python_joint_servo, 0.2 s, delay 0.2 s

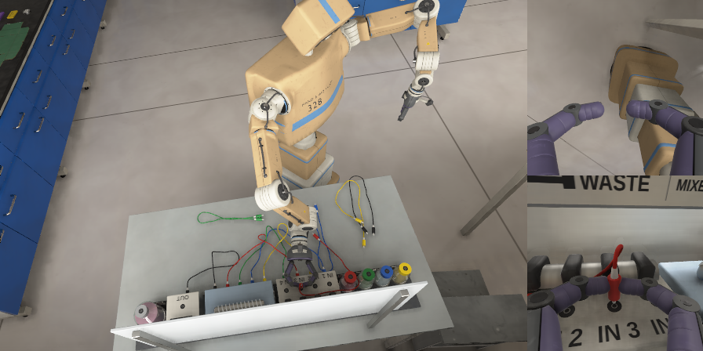R joints 71 47 -129 84 -62 -91 -63, 431 -608 139, 62 -78 -12, -79 -62 -2, 6, tips 0 -12 129, 0 10 129. L joints 113 39 -126 111 -65 16 -98, 337 294 172, -13 -3 -99, 24 -97 0, 21, tips 0 19 130, 0 -19 131. Torso joints 570. Base. Camera 607 -859 1312, -41 38 -83, 77 64 -9
right.servo_j([1.243, 0.819, -2.260, 1.463, -1.078, -1.595, -1.096])
right.gripper.move(0.006)
right.move_thumb(0.000, -0.012, 0.129)
right.move_index(0.000, 0.010, 0.129)
left.servo_j([1.967, 0.685, -2.206, 1.936, -1.129, 0.278, -1.715])
left.gripper.move(0.021)
left.move_thumb(0.000, 0.019, 0.130)
left.move_index(0.000, -0.019, 0.131)
torso.move(0.570)
base.move(0.000, 0.000, 0.000)

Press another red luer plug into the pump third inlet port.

right.servo_j([1.225, 0.783, -2.297, 1.414, -1.044, -1.577, -1.076])
right.gripper.move(0.000)
right.move_thumb(0.000, 0.006, 0.117)
right.move_index(0.000, -0.017, 0.106)
left.gripper.move(0.022)
left.move_thumb(0.000, 0.020, 0.130)
